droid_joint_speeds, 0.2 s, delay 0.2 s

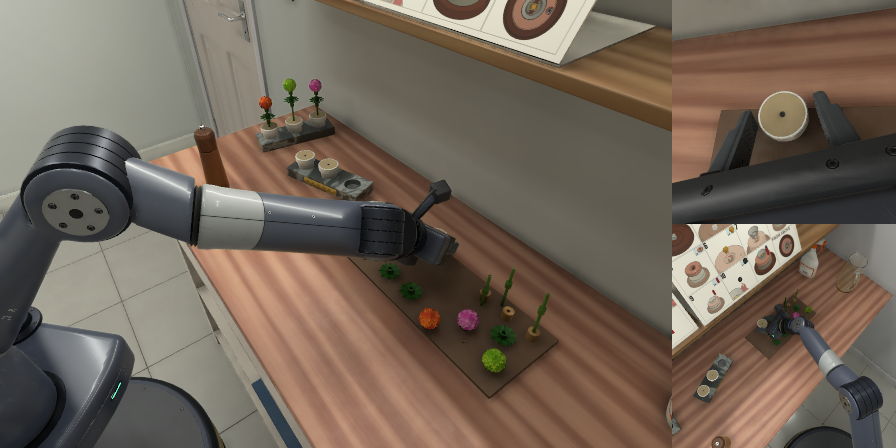R joints -22 55 53 49 39 112, 696 373 41, 39 67 -63, 86 -50 0, 58. Torso joints 274. Base. Camera 653 -194 568, -17 73 -66, 98 19 -4

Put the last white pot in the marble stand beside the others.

[0.00, 0.01, -0.01, -0.02, 0.02, 0.02, 0.63, 0.000, 0.000, 0.000, 0.00]
